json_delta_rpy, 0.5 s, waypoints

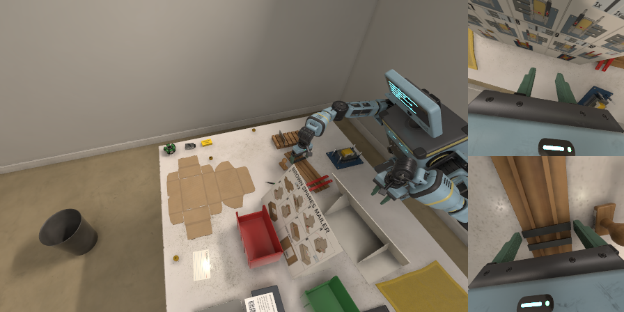R 683 -105 30, 0 1 -100, 96 27 0, 104. L 506 320 221, 0 -1 -100, 28 -96 1, 40. Base. Camera 1188 733 1107, -7 -65 -75, -99 15 -3

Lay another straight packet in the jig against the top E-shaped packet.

{"right": {"position": {"x": 0.2, "y": 0.1, "z": -0.9}, "rotation": {"roll": 0.4, "pitch": 0.4, "yaw": -0.1}, "grip": 0.74}, "left": {"rotation": {"roll": -0.2, "pitch": 0.1, "yaw": -0.1}}, "base": {"forward": -0.2, "left": 0.3, "turn_left": 0.0}}
